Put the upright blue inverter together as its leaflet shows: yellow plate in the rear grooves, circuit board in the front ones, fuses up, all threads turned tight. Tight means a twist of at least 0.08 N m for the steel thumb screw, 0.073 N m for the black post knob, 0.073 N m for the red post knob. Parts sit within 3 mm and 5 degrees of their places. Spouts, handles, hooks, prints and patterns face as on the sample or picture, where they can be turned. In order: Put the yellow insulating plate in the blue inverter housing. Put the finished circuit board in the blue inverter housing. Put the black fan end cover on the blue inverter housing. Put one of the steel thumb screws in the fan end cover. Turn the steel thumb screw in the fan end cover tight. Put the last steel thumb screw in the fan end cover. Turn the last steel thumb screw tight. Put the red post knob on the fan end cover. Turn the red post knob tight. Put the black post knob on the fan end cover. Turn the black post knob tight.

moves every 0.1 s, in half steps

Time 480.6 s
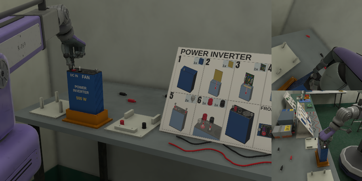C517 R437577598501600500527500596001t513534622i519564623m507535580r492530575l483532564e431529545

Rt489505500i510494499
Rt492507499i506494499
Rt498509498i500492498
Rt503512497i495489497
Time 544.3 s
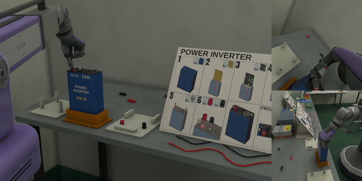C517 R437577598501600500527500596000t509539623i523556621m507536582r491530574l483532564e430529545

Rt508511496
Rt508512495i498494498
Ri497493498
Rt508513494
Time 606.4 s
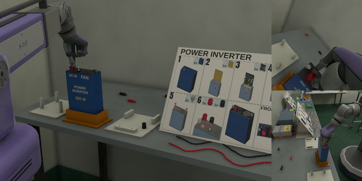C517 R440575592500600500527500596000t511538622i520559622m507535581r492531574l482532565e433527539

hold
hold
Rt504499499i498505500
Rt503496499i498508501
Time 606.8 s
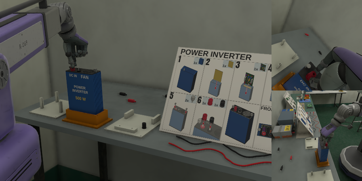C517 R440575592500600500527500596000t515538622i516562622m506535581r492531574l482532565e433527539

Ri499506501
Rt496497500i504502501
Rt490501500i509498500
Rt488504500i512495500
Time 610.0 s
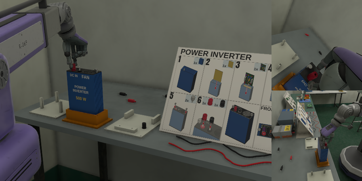C517 R440575592500600500527500596009t515527622i515568623m506536587r492532578l482532569e433527539

R500500502i500502500
hold
hold
hold
Rt500503500i500498500
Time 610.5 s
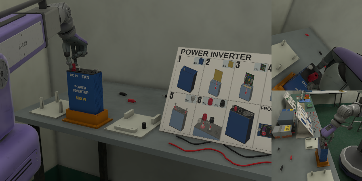C517 R440575593500600500527500596013t515525622i515570623m506536587r492532578l482532570e433527540

Rt500505500i500495500
Rt500505500
Rt500505500i500495499
Rt500504500i501495499
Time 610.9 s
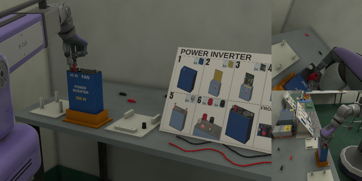C517 R440575593500600500527500596005t515530622i515565623m506536587r492532578l482532570e433527540

Rt500504500i500498500
Rt500504500i499506501
Rt500504500
Rt500499500i500502500
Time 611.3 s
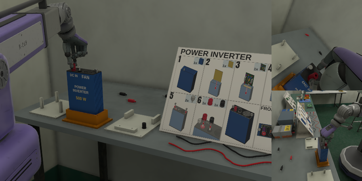C517 R440575593500600500527500596002t515534622i515568623m506536587r492532578l482532570e433527540

Rt501504498i501493499m500500499r500499499
Rt501508497i502488498m500499496r500499496l501499497
Rt502511496i502488498m500498496l502499496
Rt501511496m500498496r500499496
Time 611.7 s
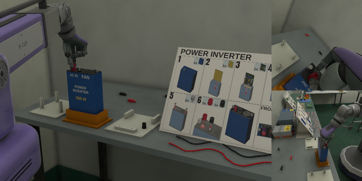C517 R440575593500600500527500596000t515535621i516562622m506535584r492531575l482532567e433527540

Rt501512496i501490498m500498496r500499496l502499496
Rt501513496i501490498m500498496r500499496l501499496
Rt502513496m500499496r500499496l501499496
Rm500499496r500499496l501499496
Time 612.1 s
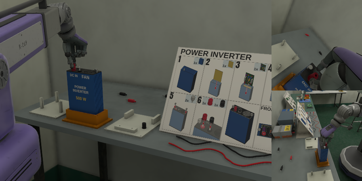C517 R440575593500600500527500596000t515536622i516561622m506533579r492530571l483530562e433527540

Rm500499496r500499496
Rm500499496r500499496l500500498
Rm500499496r500499496
hold
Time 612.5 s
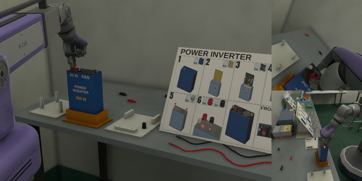C517 R440575593500600500527500596000t515536622i516561622m507531573r492528567l483530559e433527540

Rm500500497r500500497l500501499
hold
hold
Rm500501498r500500497l501501500
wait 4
Rt501511496i501489497m500500501r500500501l500500501
Rt500499499i500501500m500500503r500500503l500500502
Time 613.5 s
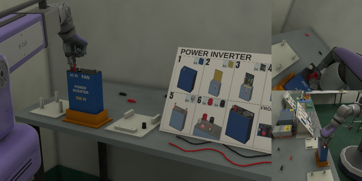C517 R440575593500600500527500596000t515536622i516561622m507532570r492528564l483531557e433527540

Rt500495500i501504501m500501504r500500504l500500503
Rt496496500i504503501m500501504r500501504l500500504
Rt492500500i508500500m500501504r500501503
Rt489504500i510496500r500501503l500500503
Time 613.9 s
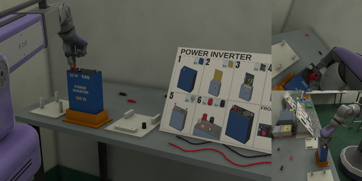C517 R440575593500600500527500596002t511532622i520564623m507533575r493529569l483531561e433527540

Rt490506500i508495499m500501503
Rt497507500i504493499r500500502l500501502
Rt505510499i498491498
Rt509514497i495487496m500500501r500500501
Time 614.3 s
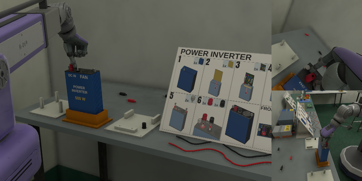C517 R440575593500600500528500596000t505538622i527558622m507535577r493529572l483532563e433527540

Rt511510498i495491497m500500502r500500501l500500501
hold
hold
Rt510509497i497495498r499501501
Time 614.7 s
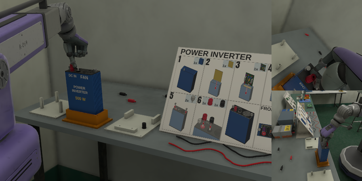C517 R440575593500600500527500596000t507540622i523554621m507536578r493529573l483532564e433527540

Rt511510496i497494498
Ri497494498l500500501
Rt511510495i497493497
Rm499499502
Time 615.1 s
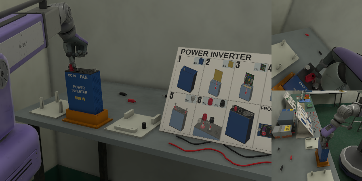C517 R440575593500600500527500596000t510541621i519555621m507535578r492530574l483532564e433527540

Rt509509496i499493498
Rt503495501i498507502
Rt502491501i498510502
Rt502490501i498511502m500500501
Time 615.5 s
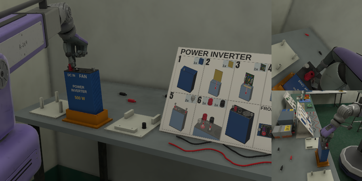C517 R440575593500600500527500596000t513538621i516559622m506534579r492530574l483532565e433527540

Rt501493501i501507501
Rt495498501i506501501
Rt489503500i510497500
Rt488506500i511494499
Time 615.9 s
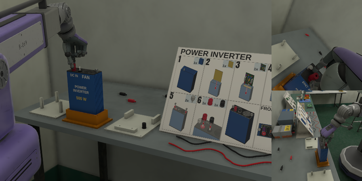C517 R440575593500600500527500596002t509532622i522564623m506535580r492530574l483532565e433527540

Rt493507500i506494499
Rt501509499i500492498
Rt508513498i496488497
Rt511515497i495487496
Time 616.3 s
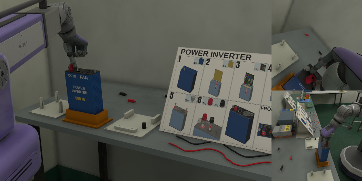C517 R440575593500600500528500596000t505538622i525555621m506536580r492530574l483532565e433527540

Rt510510498i496494498
Rt510509498
Rt510509497r500500501
Rt510510496i498496499
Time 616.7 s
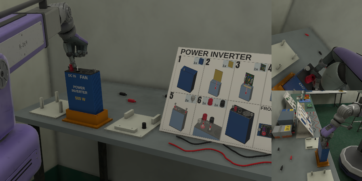C517 R440575593500600500527500596000t508539622i522553621m506536580r492530574l483532565e433527540

Rt510510495i497495498
Rm500499501
Rt509509496i498494498
hold
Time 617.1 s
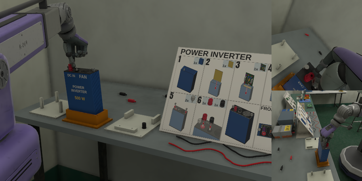C517 R440575593500600500527500596000t513542621i519553620m506535579r492530575l483532565e433527540

Rt507508496
Rt503493501i498510502
Rt502490501i497513502
Rt502490501i498512502
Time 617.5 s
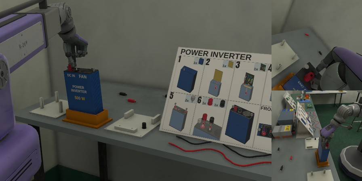C517 R440575593500600500527500596000t513535621i516562622m506535580r492530575l483532565e433527540

Rt498494501i503505501
Rt493500501i509500501
Rt489505500i511495499
Rt491507500i508494499
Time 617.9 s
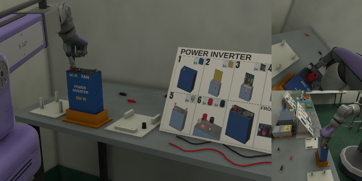C517 R440575593500600500527500596000t504535622i525562623m506535580r492530575l483532565e433527540

Rt498508499i503492498
Rt506511499i497490498
Rt510514497i495487496
Rt511510498i496492498
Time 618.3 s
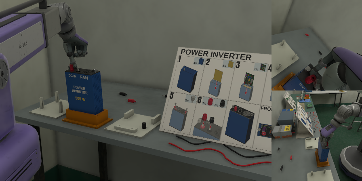C517 R440575593500600500527500596000t506539622i524552620m506536580r492530575l483532565e433527540

hold
Ri498496499
Rt510509496i498495498
Ri497495498
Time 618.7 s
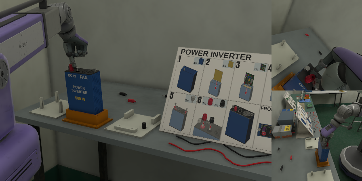C517 R440575593500600500527500596000t509540621i522553621m506536580r492530575l483532565e433527540

Rt510510496
Rt510509496i497494498
hold
hold
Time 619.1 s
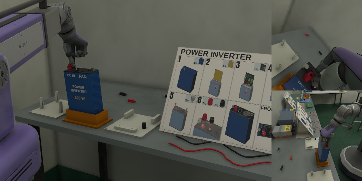C517 R440575593500600500527500596000t513542620i518552620m506535580r492530575l483532565e433527540

Rt504507497i500496499
Rt503500499i499503501
Rt503492501i498512502
Rt503490501i498513502
hold
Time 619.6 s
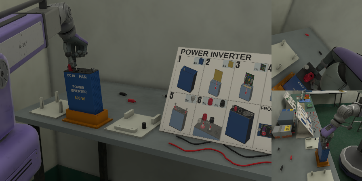C517 R440575593500600500527500596000t513534621i516564622m506535580r492530575l483532565e433527540

Rt502495501
hold
hold
Rm500500501l500500501
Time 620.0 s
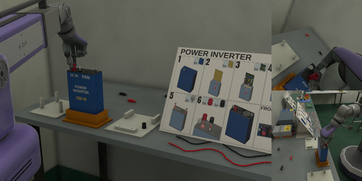C517 R440575593500600500527500596004t515531622i516566623m506535580r492530575l483532565e433527540

Rt500499500m500501505r500501502l500501504
Ri500499500m500501506r500501503l500501506
R502498498500502500500t500498500i499501500l500501502
R502498498500512500500t500495500i499504500l500500502
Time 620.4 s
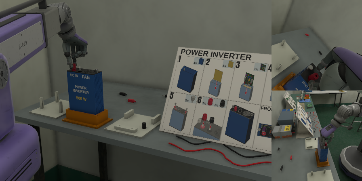C517 R440575593500600500528500596006t515530622i515566623m506536586r492531578l482532569e433527540

R504498498500522500500t500495500l500500502
R502498498500528500500i500503500l500500502
R502498498500530500500
R502498498500530500500
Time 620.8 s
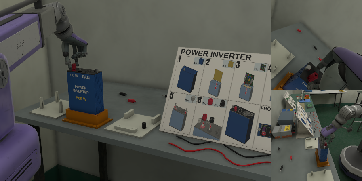C517 R440575593500600500546500589012t515525622i515570623m506536587r492531578l482532570e429527541

R502498498500528500500
R500498498500518500500
R500498498500508500500
hold
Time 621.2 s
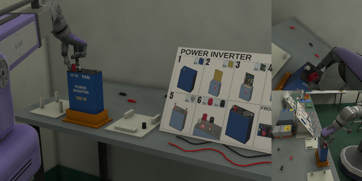C517 R440575593500600500556500583012t515525622i515570623m506536587r492531578l482532570e426527542

hold
Rt500501500i500496499
Rt500505500i500493499
Ri500495499
Rt500504500i500499500
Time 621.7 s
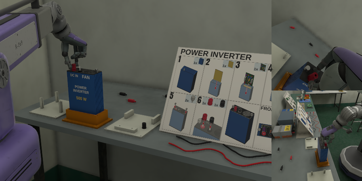C517 R440575593500600500556500583005t515529622i516564622m506536587r492531578l482532570e426527542

Rt500504500
hold
Rt500504500
Rt500504500i500499500
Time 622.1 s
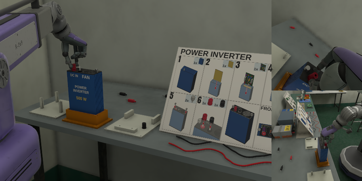C517 R440575593500600500556500583002t515534622i515565622m506536587r492531578l482532570e426527542

Rt500504500
Rt500499500
Ri500497500
Ri501496499
Ri500499500
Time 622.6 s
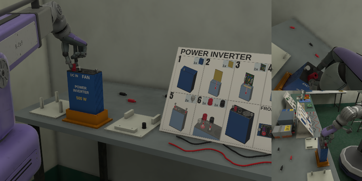C517 R440575593500600500556500583001t515533622i516563622m506536587r492531578l482532570e426527542

Rt501505499i501496500r500500499
Rt501509497i501491498m500499496r500499496l501500497
Rt502512496i502488497m500498496l501499496
Rt501511496m500498496r500499496
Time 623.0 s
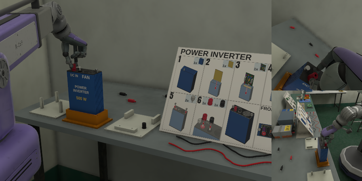C517 R440575593500600500556500583000t515535621i516561622m506534583r492530575l483531566e426527542

Ri502489497m500498496r500499496l501499496
Rm500498496r500499496
Rm500499496r500499496l501500496
Rm501499496r500499496l501500496
Rm501499496r500499496l501500496
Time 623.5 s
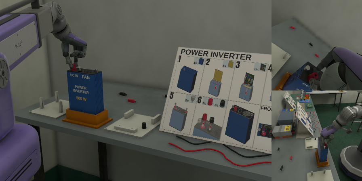C517 R440575593500600500556500583000t515535621i516561622m507533578r492529571l483531561e426527542

Rm500499496r500499496l500500497
Rm500499496r500499496l500500497
hold
Rt502511496m500500497r500500497
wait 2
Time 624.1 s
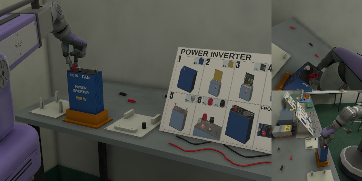C517 R440575593500600500556500583000t515535621i516562622m507532571r492528565l483531557e426527542

Rt501507497i501493498m500500502r500500502l500500502
Rt500496500i501504500m500500504r500500504l500500503
Rt498495500i501504500m500501505r500501505l500500504
Rt495497500i505503500m500501505r500501504
Rt491502500i509499500r500501503l500500503
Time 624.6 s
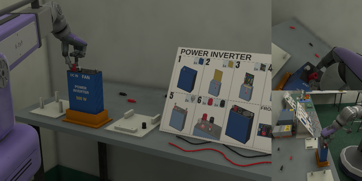C517 R440575593500600500556500583002t513531621i518565622m507532577r492529570l483531560e426527542

Rt489506500i511495500m500501503r500500502
Rt492507500i507493500r500500502l500501502
Rt499508499i501492499m500501502r500500502
Rt506511498i495488497m500500502l500501501
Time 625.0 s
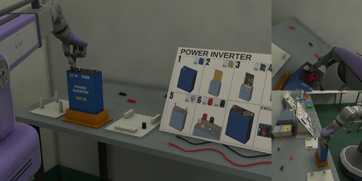C517 R440575593500600500556500583000t503536622i529560622m507534579r492529573l483531563e426527542

Rt510514497i493486496r500501502l500500501
Rt510509498i495492497l500500501
Rt510509498m499500502
Rt510510497i497494498l500500501
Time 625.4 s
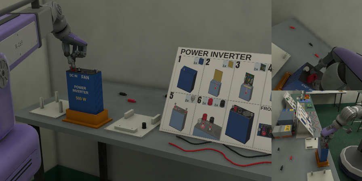C517 R440575593500600500556500583000t506537622i524555621m507534580r492530575l483532564e426527542

Rt511511496i497493498
Ri496493497
Rt512512495m500500502
Ri497490497
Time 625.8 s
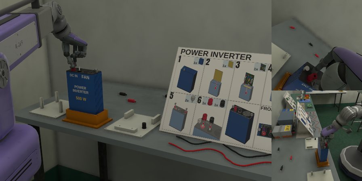C517 R440575593500600500556500583000t509537622i520559622m506535581r492530575l483532565e426527542

hold
Rt509513494r499500501
Rt503499499i498502500
Rt502496499i498505500
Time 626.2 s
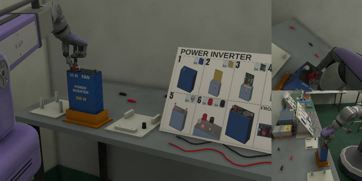C517 R440575593500600500556500583000t515535622i517560622m506535582r491530576l483532565e426527542

Rt501496500i498506500
Rt498497500i503504500
Rt492500500i508500499
Rt488504500i512496499
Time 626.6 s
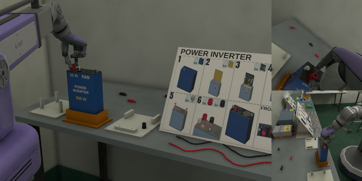C517 R440575593500600500556500583004t512531621i519565622m506535582r491530576l483532565e426527542

Rt488507500i510494500
Rt495508500i504493500
Rt504510499i498490498
Rt510514497i494487496
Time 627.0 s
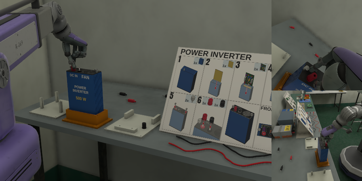C517 R440575593500600500556500583000t503537622i528558622m506536583r491530576l483532565e426527542

Rt512511498
Ri496493498
Rt510510497
Ri496492498
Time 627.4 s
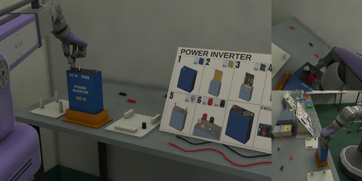C517 R440575593500600500556500583000t508537623i524556622m507536583r491530576l483532565e426527542

Rt510511495i496492497
Ri496492497
Rt510513494i496491497
Rt510514494
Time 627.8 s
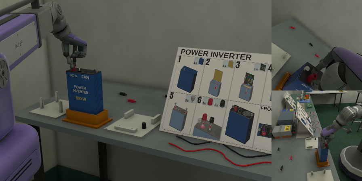C517 R440575593500600500556500583000t510535622i520558622m506535582r491530576l483532565e426527542

Ri498490497
Rt505501499i498503500
Rt503499499i498505500
Rt502496499i499506500
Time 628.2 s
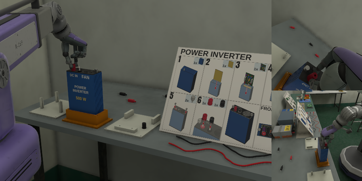C517 R440575593500600500556500583000t515533622i516562622m506535582r491530576l483532565e426527542

Rt499497499i501504500
Rt494499500i506502500
Rt489503500i511498500
Rt488506500i511494500
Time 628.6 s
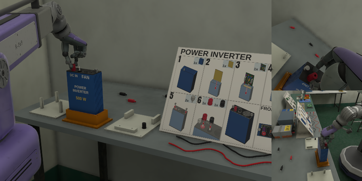C517 R440575593500600500556500583003t510532621i522565622m506535582r491530576l483532565e426527542

Rt493507500i507493500
Rt500509499i500492499
Rt507512498i495488497l500500501
Rt510514497i493486496
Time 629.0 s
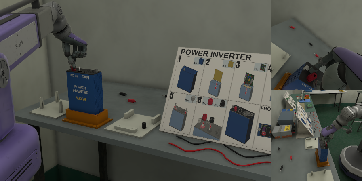C517 R440575593500600500556500583000t505538622i527556621m506536583r491530576l483532565e426527542

Rt510509498i495492497
Rt510509498
Rt510510497i497494498
Rt511511496
